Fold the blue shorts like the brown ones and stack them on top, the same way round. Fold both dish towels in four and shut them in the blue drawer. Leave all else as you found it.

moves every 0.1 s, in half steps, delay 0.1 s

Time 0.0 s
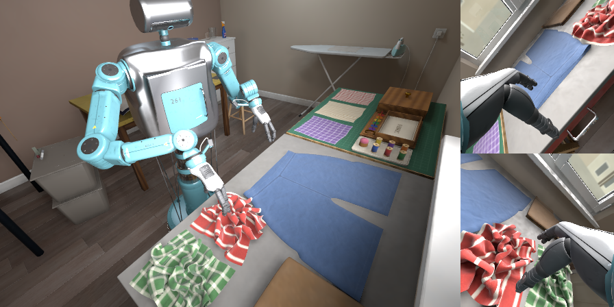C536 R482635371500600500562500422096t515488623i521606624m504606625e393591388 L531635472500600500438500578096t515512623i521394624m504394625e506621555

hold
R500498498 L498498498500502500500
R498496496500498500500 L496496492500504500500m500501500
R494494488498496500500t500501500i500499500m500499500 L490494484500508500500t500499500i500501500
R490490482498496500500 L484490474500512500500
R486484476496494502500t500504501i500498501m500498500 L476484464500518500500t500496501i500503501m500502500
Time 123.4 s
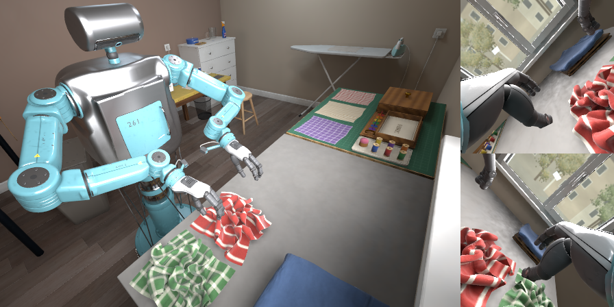C536 R479632356533591474578458454059t515510625i521584625m504584626e383584341 L511632397534590474437542565059t515490624i521416626m504416625e499598496

hold
hold
L500498500
hold
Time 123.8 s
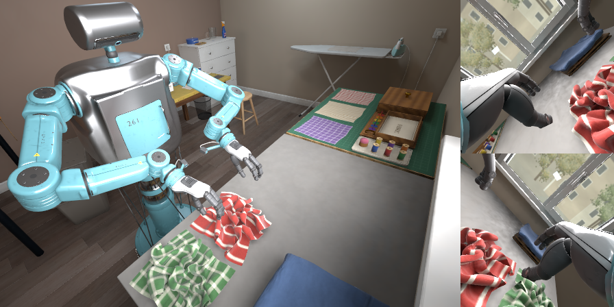C536 R479632356533591474578458454059t515510625i521584625m504584626e383583341 L511632397534590474437542565059t515490624i521416626m504416625e499597497

R498500502 L498498502
R494500506502498502500 L492500504502498502500
R486504512504498506500t500501500i500499500m500499500 L484504508504496506500t500498500m500501500
R476506518506496508500 L472506514506494510500t501493500i500503500m500502500
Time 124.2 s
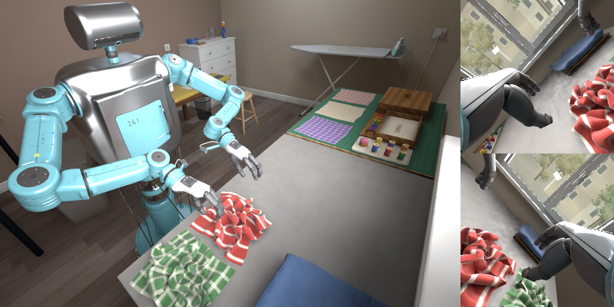C536 R479632356533591475579459454059t515510625i521584625m504584626e383583341 L511632397533591474436542565059t515490624i521416626m504416625e499597497

R468512526510494512500 L462512520508490514500t500497500m500504500
R462520532512492514500t501510499i500494500m501497499 L454518524508488516500t501489499i500507499m500504499
R462528532514492518500t500501500i500498500m500498500 L452526526510488520500t500499500i500501500m500502500
R464534530514492520500t500502500i500498500e490494494 L454532526512486522500t500497500i500502500m500502500
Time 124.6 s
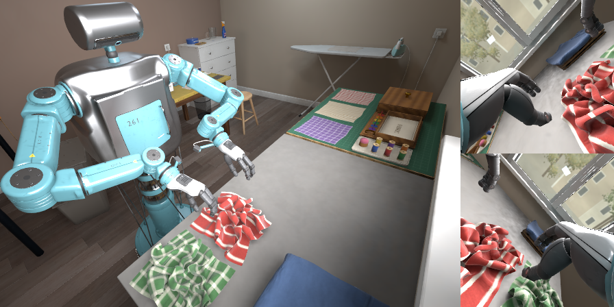C536 R472635362526595482584468455055t515512624i521582625m504583626e380583340 L503635401526595481429532562050t515485624i521419626m504419625e497600496

R468536526514490520500t500512499i500492499m500494499e494494496 L458536522514486522500t500488498i500509499m500506499
R472540524514490518500t500501500i500498500m500498500e496500498 L462540518514486520500t500499500i500504500m500504500
R478548520512492518500t500504500i500495500m500495500e500506502 L466548514512486518500t500492499i500506499m500503499e486518484
R482556518510492520500t499500500m500496500e508510506 L470556512512486518500t500504501i500500501m500500501e484518488
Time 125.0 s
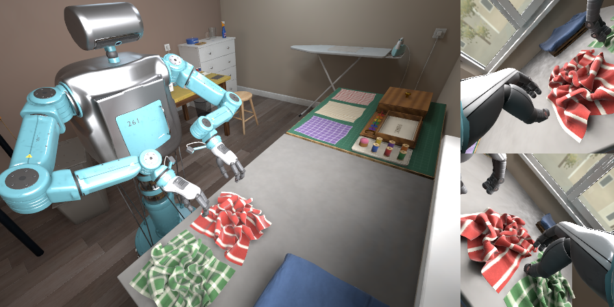C536 R465643368513599493590485459041t515521624i521575625m504578625e378583339 L493642406512599492419515557036t515476623i521427625m504424625e494604493

R488560514508494518500t500511498i500493499m500497499e512514510 L478560510510488516500t500501500i500501500
R494562508506496512500t499500500i500499500m500499500e510520510 L486562506506492512500t500492499i500507499m500504500
R498558502504496506500t501505500i500496500m500497500 L496558502504496506500t500501500i500501500m500504500
R500550500t502516496i500488498m500492499 L500550500t500493499i500505499m500503499
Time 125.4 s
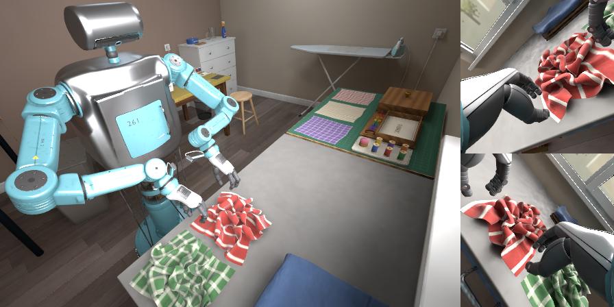C536 R461655371501600499593499462033t515525623i521571625m504575625e380586341 L488655409501600499413502550035t515477624i521428625m504425625e490608491

R500536500500500500500t500499500i500501500m500500501 L500536498t500505501i500497501m500501500
R500526500t500495501i500503501m500500501 L500526500
R500514500 L500514500
L500506500
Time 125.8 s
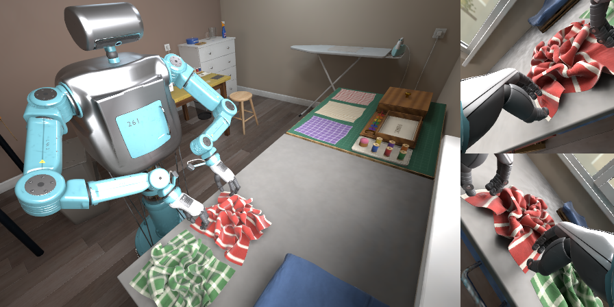C536 R461664371500600500593500463029t515527623i521570625m504572625e380590343 L488664409500600500413500549033t515476624i521429625m504428625e488611491

hold
hold
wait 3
R500500498 L500498498
hold
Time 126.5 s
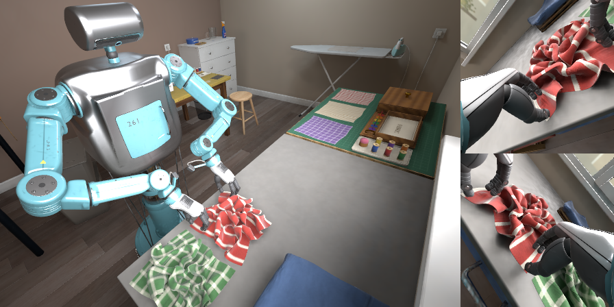C536 R461664371500600500593500463035t515522624i521572626m504572626e380591343 L488664409500600500413500550035t515478624i521428626m504428625e488611491

hold
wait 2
L500502500
R500502500498500498500 L500504500498500498500
R500504500498500496500 L500506502
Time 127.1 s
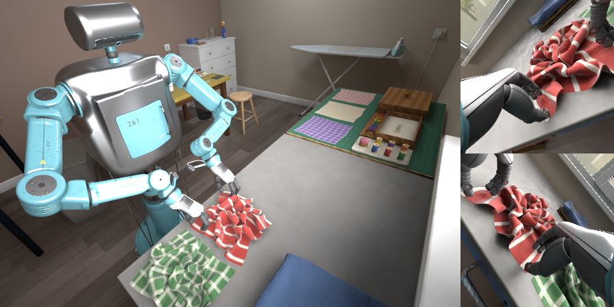C536 R461664371501600500593499463035t515522624i521572626m504572626e380591343 L488664408501600500413501550035t515478624i521428626m504428625e488611491

R500506502 L500506502498500498500
R500506500 L500506500
R500506500 L500506500
R500506500 L500506500
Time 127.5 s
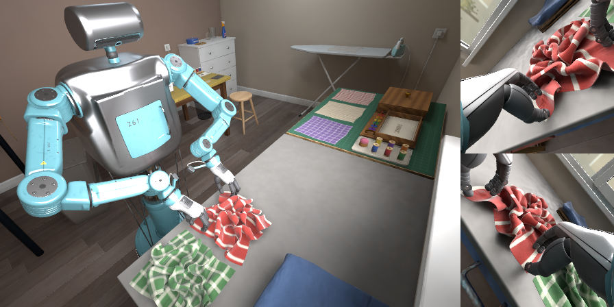C536 R461666371502600499593498463035t515522624i521572626m504572626e379592343 L488666409502600499413502550035t515478624i521428626m504428625e487612492

R500506500 L500506500
R500508500t500501500i500498500m500498500 Lt500497500i500502500
Rt500502500 L500506500t501491499i500506499m500502500
R500506500 Lt501485497i500510498m500504499
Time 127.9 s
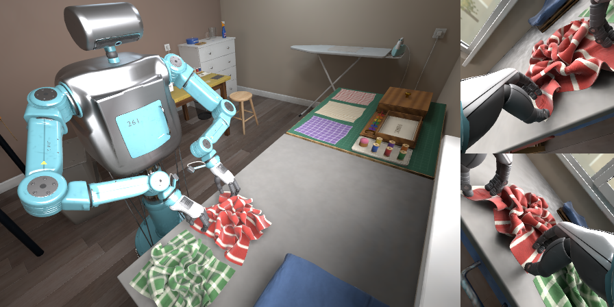C536 R461666371502600499593498463035t515522624i521571626m504571626e380592343 L488666408502600498413502550034t515478624i521429626m504428625e487612492

Lt502484496i499510497m500505498
Ri500498500m500499500 Lt502481494i499512496m500507498
R498504500t501511498i500492498m500496498 Lt501490497i500507498m500505499
Rt502521495i499486496m500493497 L500502500t500498500i500502500m500503500
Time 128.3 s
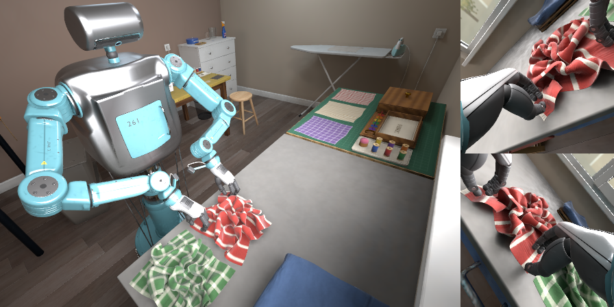C536 R461666371502600499593498463033t515522625i521569626m504570626e380592343 L488666409502600499413502550006t517459620i520441622m504434623e487612492

Rt502526492i499484495m500491497 L500504500t498518505i501489504m500496503
R500504500t503526490i499484494m500490497 Lt498516505i500491504m500498503
Rt499489504i501509503m500502502 Li500491503m500497503
R500500500 L502502500t499509502i500493502
